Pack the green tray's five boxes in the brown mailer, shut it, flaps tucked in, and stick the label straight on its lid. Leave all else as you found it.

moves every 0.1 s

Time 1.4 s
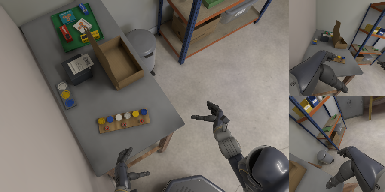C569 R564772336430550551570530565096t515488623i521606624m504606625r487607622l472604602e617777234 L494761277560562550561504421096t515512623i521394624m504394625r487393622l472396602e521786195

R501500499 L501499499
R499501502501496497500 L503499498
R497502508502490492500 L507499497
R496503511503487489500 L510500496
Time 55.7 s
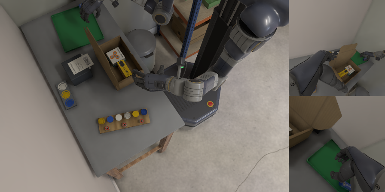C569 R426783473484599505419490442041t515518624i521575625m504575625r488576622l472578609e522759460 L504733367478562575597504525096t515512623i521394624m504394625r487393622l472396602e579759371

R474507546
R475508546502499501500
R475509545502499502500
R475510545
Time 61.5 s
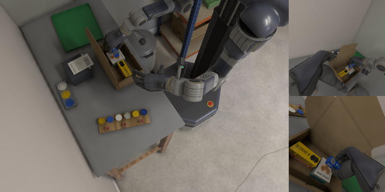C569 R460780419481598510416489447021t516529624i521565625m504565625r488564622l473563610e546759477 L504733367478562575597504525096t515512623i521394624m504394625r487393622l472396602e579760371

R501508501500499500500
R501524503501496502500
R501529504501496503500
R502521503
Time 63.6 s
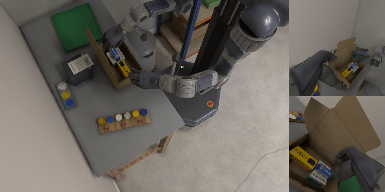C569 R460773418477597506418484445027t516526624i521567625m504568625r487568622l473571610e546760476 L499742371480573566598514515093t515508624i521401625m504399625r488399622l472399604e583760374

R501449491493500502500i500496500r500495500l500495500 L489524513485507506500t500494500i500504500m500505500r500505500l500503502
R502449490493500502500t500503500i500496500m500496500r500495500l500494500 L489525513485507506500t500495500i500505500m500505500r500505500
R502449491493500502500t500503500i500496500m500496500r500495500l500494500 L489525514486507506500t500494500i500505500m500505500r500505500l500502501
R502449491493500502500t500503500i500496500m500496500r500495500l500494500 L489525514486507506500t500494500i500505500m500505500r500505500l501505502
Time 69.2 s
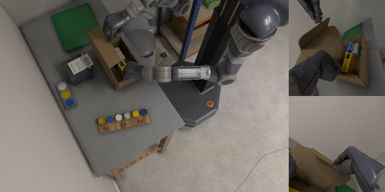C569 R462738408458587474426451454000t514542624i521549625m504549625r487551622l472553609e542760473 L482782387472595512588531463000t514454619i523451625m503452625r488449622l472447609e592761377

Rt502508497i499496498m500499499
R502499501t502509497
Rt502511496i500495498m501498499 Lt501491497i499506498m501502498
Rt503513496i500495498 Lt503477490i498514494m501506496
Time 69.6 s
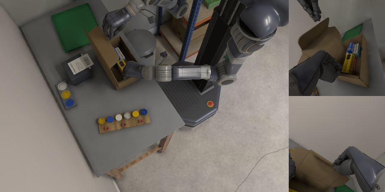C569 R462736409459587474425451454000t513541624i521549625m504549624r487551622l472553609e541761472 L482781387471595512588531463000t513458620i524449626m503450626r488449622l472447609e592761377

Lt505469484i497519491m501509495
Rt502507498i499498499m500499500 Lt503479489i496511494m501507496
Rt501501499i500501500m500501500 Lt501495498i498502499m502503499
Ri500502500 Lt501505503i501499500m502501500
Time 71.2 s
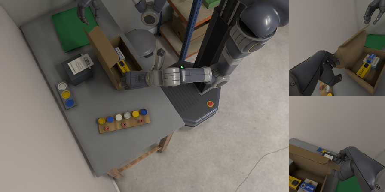C569 R437741435505590458414483452029t514525624i521568626m504568626r487569622l473570609e505754455 L485757368475592531597523509031t513477623i524430626m503431626r487431622l473429609e582760374

R470525508495497485500 L487489487510487496500t501499501
R470526506495497485500 L485493489510487495500
R479519504496498489500 L484496492510487495500t501499500i500501500
R492508501498499495500 L484498494510487496500i499501500
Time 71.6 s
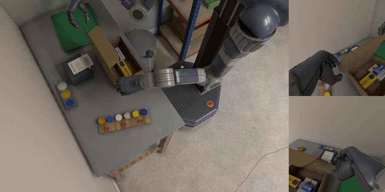C569 R424753438530582451415500447028t514525624i521568626m504568626r487569622l473571609e493747456 L477753363474587542593511534030t514476624i522431626m504431626r487431622l473429609e574759371

L486499496510486496500
L487500497510486496500
L490501498508490497500t501500501
hold
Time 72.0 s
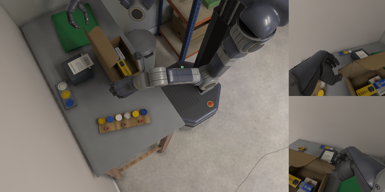C569 R424753438531582451415501447028t514525624i521568626m504568626r487569622l473571609e493747456 L471753362470582549585500552029t514475624i521432626m504431626r487431622l473429609e569757370

hold
Lt500499500
hold
L502500500500500500500
hold
R502499500
hold
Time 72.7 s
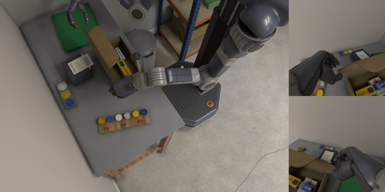C569 R424753438531582451415501447028t514525624i521568626m504568626r487569622l473571609e493747456 L471753362470582549585499553028t515475625i521432626m504431626r487431622l473429609e569757370

hold
R502500499 L500501500
R504509493 L497509504500501500500
R506517487501499500500 L494518509
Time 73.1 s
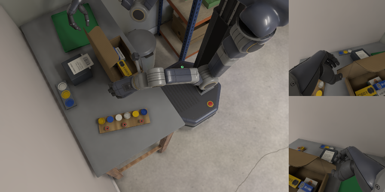C569 R425756436531582452415501447028t514525624i521568626m504568626r487569622l473571609e494748456 L470756363471582549585499552028t515475625i521432626m504431626r487431622l473429609e569757371

R508520486501498500500 L494521512501501500500
R508518488500499500500 L495518511
R506511493 L498510507
hold
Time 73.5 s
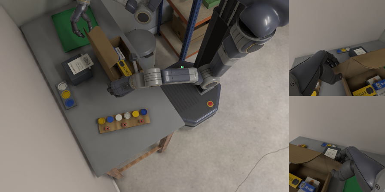C569 R427762432532582452416501446028t514525624i521568626m504568626r487569622l473571609e500751455 L467762367471582550586499551028t515475625i521432626m504431626r487431622l473429609e571758372

hold
Rt501504501i500495500m500495500r500496500l500496500 Lt500495500i500505500m500505500r500504500l500504500
Ri500494500m500494500r500495500l500495500 Lt500494500i500506500m500506500r500505500l500505500
Rt500505500i500494500r500495500l500495500 Lt500494500i500506500r500505500l500505500
Rt500506500i500494500m500494500r500495500l500495500 Lt500495500i500506500m500506500r500505500l500506500
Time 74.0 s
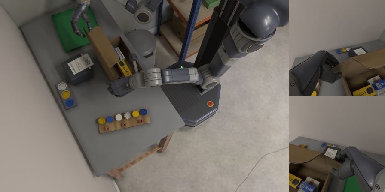C569 R427762432532582452416501446019t515528625i521563626m504563626r487564622l473566609e500751455 L467762366471582550586499551018t515469625i521437626m504436626r487435622l472433610e572758372

Rt500506500i500494500m500494500r500495500l500495500 Lt500495500i500506500m500506500r500505500l500506500
Rt500505500i500494500m500494500r500495500l500495500 Lt500495500i500507500m500506500r500505500l500506500
Rt500506500i500494500m500494500r500495500l500495500 Lt500495500i500507500m500506500r500505500l500506500
Rt500506500i500494500m500494500r500495500l500495500 Lt500495500i500507500m500506500r500505500l500506500
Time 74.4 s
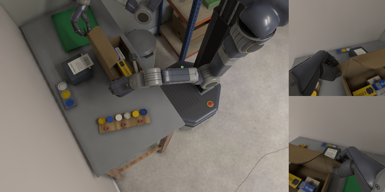C569 R427762432532582452416501446008t515534625i521557626m504557626r487559622l472561609e500751455 L467762366471582550586499551007t515465625i521443626m504442626r487441622l472440610e572758372

Rt500506500i500494500m500494500r500495500l500495500 Lt500495499m500506499r500505500l500506500
Rt500506499m500496499r500495500l500495500 Lt500497499i500503499m501502499r500506500l500505500
Rt500505498i500496498m500498498r500491500l500492500 Lt501492498i500505498m501501499r500509500l500507500
Rt501512495i500494497m500497497r500493500 Lt501486495i499508497m501503498
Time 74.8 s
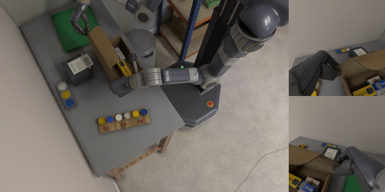C569 R427762432532582452416501446000t515537625i521551626m504552626r487552622l472554609e500751455 L467762366471582550586499552000t515463625i521449626m504447625r487448622l472448610e572758372

Rt502519492i499492496m500496497 Lt502480492i499508496m500504498r501503499
Rt502521492m500497499r501497499 Li499507497r501504498
Rr501496498
Rt502519493 Lt502481493r500503499
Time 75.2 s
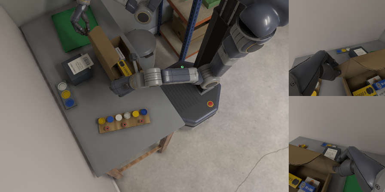C569 R427762432532582452416501446000t515537625i520550625m504551625r487549622l472549609e500751455 L467762367471582550586499551000t515463625i521450625m504449624r487450622l472451610e572758372

Rm500498499
Rr501497499 Li500506497
hold
R502499500500502500500 L501500500500499500500
R504499501500508500500 L504499502500492500500
R507499503500515500500 L507499504499485500500
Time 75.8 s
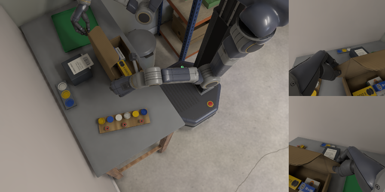C569 R427762432529582451413501451000t515537625i520550625m504550625r487549623l472549609e502752455 L468762367469582548583499556000t515463625i521450625m504449624r487450622l472451610e573758373

R510499503500518500500 L508499505499482500500
R510499503500518500500t502520493i500494498m500499500r501496498 L508499506500482500500r501504498
R509499502500518500500 L507499507500482500500
R509499501500519500500 L506499507500481500500
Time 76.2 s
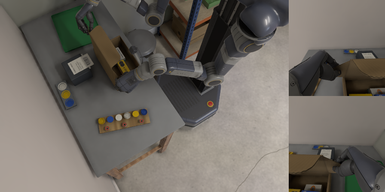C569 R430762433516582445404501473000t514537625i520550625m504551625r487551623l472549609e514757456 L470762368459582539567499574000t515463625i521450625m504449624r487449623l472451610e578760376

R510499500500519500500 L505499507500481500500
R510499499500519500500i500494497r501493496 L505499508500482500500
R510499498500518500500 L505499509500482500500
R509499498500518500500 L504499509501481500500
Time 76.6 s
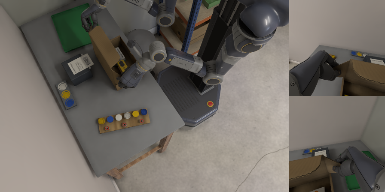C569 R433762434498582443400501504000t514538625i521550625m504552625r487551623l472549609e527760459 L472762371448582523541500591000t515463625i521450625m504449624r487449623l472451610e578760377

R509500497500519500500 L503499510501481500500
R509500496500519500500 L502499510500482500500
R510500496500518500500 L502499510500482500500
R509500495500518500500 L501499510500482500500
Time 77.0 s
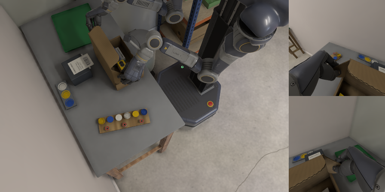C569 R435762433484582446404500529000t515538625i521550625m504551625r487550622l472549609e537761465 L472762373444582510517499599000t515462625i521450625m504449624r487449622l472451610e572758380

R509500495500518499500 L500499510500482500500
R509500494500519499500 L500499510500482499500
R508500494500519500500 L500500510500482499500
R507500494501517500500 L499500510500483500500i499506497r501505497
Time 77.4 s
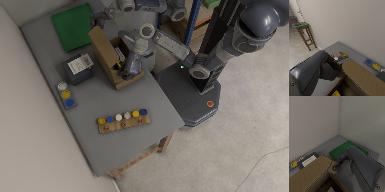C569 R438762432469582452416501555000t515538625i521550625m504551625r487550622l472549609e539761468 L472762376444582494489500599000t515462625i521450626m504449624r487450622l472451610e563755384

R505500496501510500500 L500499507500490500500
R503500497500504500500
hold
L501500501501500499500
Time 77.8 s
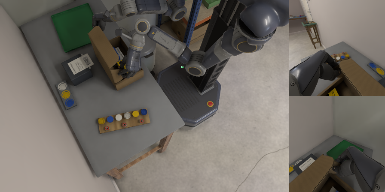C569 R439762431463582457424500565000t515538625i521550625m504551625r487550622l472549609e539761468 L472762378444582486476500597000t515462625i521449626m504449624r487451621l472451610e560754386

R501500499
R500500499500498499500t502515495i499497499m500499500r501497498 L501499500500502499500t501486495i500503499m500502499r501502499
R498500501500492499500t501505499i500499500r500499500 L501500497500508500500t500495499i500502500m500501500r500501500
R496500503500485500500t500499500i500501500m500501500r500501500l500501500 L501500494501515500500t500501500i500499500m500499500r500499500l500499500
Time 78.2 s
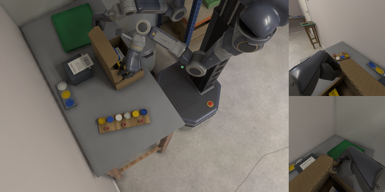C569 R439762431466583455421501561000t515537625i521551626m504551625r487550622l472549609e539761467 L472762377444582489481500598000t515462625i521449626m504449624r487450622l472451610e561754385

R495500504500482500500t500498500i500502501m500502500r500502500l500503500 L502500492501519499500t500502500i500498500m500498500r500498500l500497500
R494500504500481500500t500497500i500503501m500504500r500504500l500504500 L501500492500519500500t500503500i500497500m500496500r500496500l500496500
R493500503500481500500t500496500i500505501m500505500r500505500l499505500 L500500492500519500500t500504500i500496501m500495500r500496500l499495500
R493499503500482500500t500489500i500516500m500512500r500515500l499514500 L500499491500519500500t500511500i500490499m500487501r500487500l499481501
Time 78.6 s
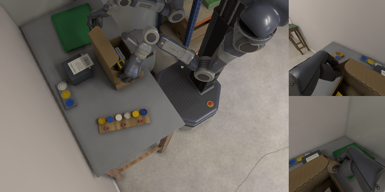C569 R436762433480583448407501536005t515534625i521554627m504555625r487554622l472553609e537761465 L472762375444583506510499600006t515466625i521445626m504445624r487446622l472448610e570758380

R494495505499482500500t500483499i500528498m500517500r501517500l500522500 L502495490500518501500t500518500i499479499m500481501r499477499l500479500
R494490508499481500500t500477499i500532497m500519500r500526500l501523501 L505490488500518501500t500524499i500471499m500478500r501470498l501474500
R493481514500481501500i500520498m500520500l499520501 L509482485500518500500t500517499i500478499m500485500r501481500l502485499
R492475517501482501500t500490500m500515500r500514499l501514500e455491481 L512475484500518500500i500489500m500488500r501489500l501486499
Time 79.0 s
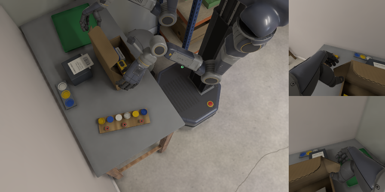C569 R433758436496582443400501509053t515512624i521584625m504576625r487579622l472578610e526760458 L474758370447582521537499593052t515488624i521418626m504422625r487418621l472421610e577760377

R493477514501482503500l501509499 L509477486497518501500t500503500
R494482508501482506500 L504483490494517502500
R495487502502484509500r500501500 L500488493492516502500
R495491498503485510500 L497491496490516503500m500499500
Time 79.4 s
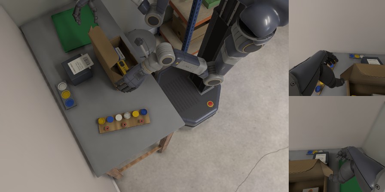C569 R430750440504583445402493483061t515509625i521585625m504585625r487585621l473587609e512756455 L476750365453583528560507580060t515491624i521415626m504416625r488415621l472413609e577760376

R496494496503485511500 L496493497489515503500
R496494495502485511500 L495495497489515503500
R496494495502485511500 L494495498490515503500
R496494495502485511500 L494494498490515504500
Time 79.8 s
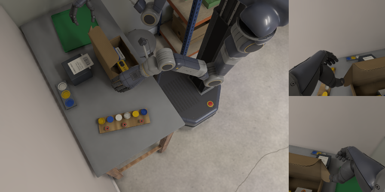C569 R428747438502586449411478460061t515509625i521585625m504585625r487585621l473587609e507755455 L473747364456586525576521562060t515491624i521415626m504416625r488415621l473413609e577759375

R496494496502486510500 L495494497490515504500
R496494495503486511500 L495494497490515503500
R496494495503485511500 L495494498489514503500
R496494495502485510500 L495495498489514504500
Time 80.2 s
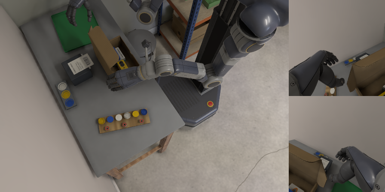C569 R426746437499588452424468443061t515509625i521585625m504585625r487585621l473587609e502752456 L471745363457587522585532542060t515491624i521415626m504416625r488415621l473413609e575759373

R496494496502485511500 L495495497490515504500
R497494496502485511500 L495494497490515503500
R497494495502485511500 L495494498489515503500
R497494496502486510500 L496494498490514503500
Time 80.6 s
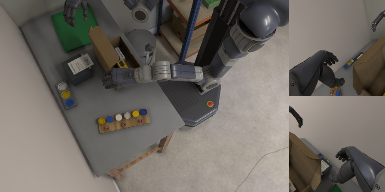C569 R423743434496589454449458425061t515509625i521585625m504585625r487585621l473587609e496749457 L468743362457589517590541512060t515491624i521415626m504416625r488415621l473413609e571758370

R498495498501492506500 L498497498494509502500
hold
R502499499
L502499500
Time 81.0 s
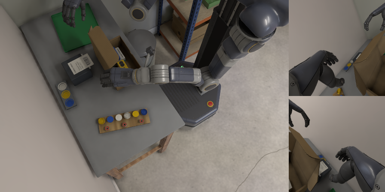C569 R422742434494589454457456421061t515509625i521585625m504585625r487585621l473587609e494748457 L467742361457589516590543503060t515491624i521415626m504416625r488415621l473413609e570757368

hold
hold
R503509496 L499509504
R505518493501500500500 L497518508
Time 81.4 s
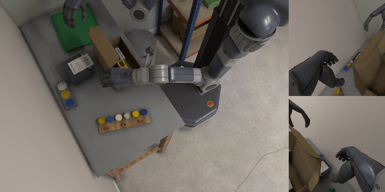C569 R423745433494589454457457421061t515509625i521585625m504585625r487585621l473587609e495749457 L466745362457589516590543503060t515491624i521415626m504416625r488415621l473413609e570757369

R506521491 L496521509
R506520492 L497520508
R505520494 L498521506
R504518497 L500518504500499501500
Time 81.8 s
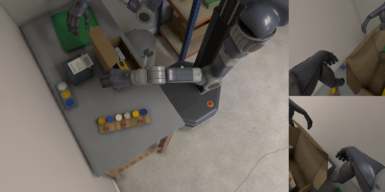C569 R424754430494589455457457421061t515509625i521585625m504585625r487585621l473587609e501752457 L464754365457589516590543503060t515491624i521415626m504416625r488415621l473413609e575759371

R508510500 L505510506
R514503501 L509502510
R516499500 L509499512
R515498498 L507499513
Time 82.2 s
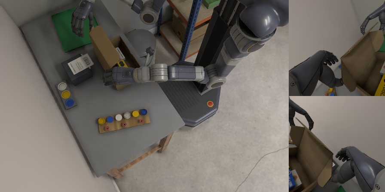C569 R430756430494589455457457421061t514509625i521585625m504585625r487585621l473587609e506755457 L467756370456589515590544504060t514491624i521415626m504416625r488415621l473413609e579760373

R514498497 L504499513
R514499495 L503499513t501500500
R513499493 L502499513
R512499492t502501500 L500499514t502500500
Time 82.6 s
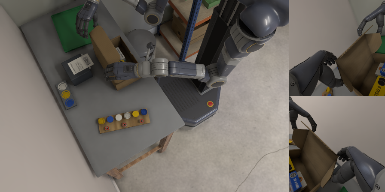C569 R435756428494589455457457421062t513508624i521585625m504585625r487585621l473587609e511756457 L467756375456589515590544503061t513491624i521415626m504416625r488415621l473413609e580760374

R511499491 L498499513
R510499490t503502500 L497499512t503499500
R507500488 L494500511
R504500488t504503500 L492500509t504498500
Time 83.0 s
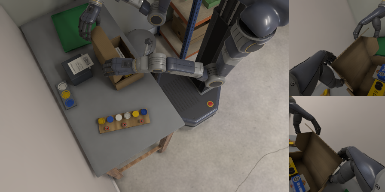C569 R438756423494589455457457421062t514507624i521585625m504585625r487585621l473587609e515758458 L465756380456589515590544503061t514492624i521415626m504416625r488415621l473413609e579760374

R509502495499500502500 L501502509499500501500
R515506504498500503500 L512506509498500503500
R518508509498501504500t503503500 L518508510498499504500
R518509510498501504500 L519509510498499504500t503499501
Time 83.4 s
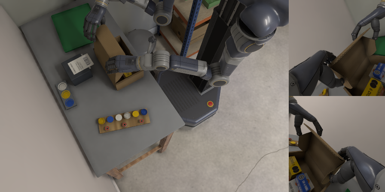C569 R444759425490588453458453422060t515510624i521585625m504585625r487585621l473587609e523759460 L469758384453587512588547503060t515490624i521415626m504416625r488415621l473413609e584760375

R517511509498500504500t502502500 L517511510498500504500
R516512509498500504500 L516512509498500503500
R516513508498500503500 L515514509498500503500
R515514508498501504500t502500500 L515515509497500504500
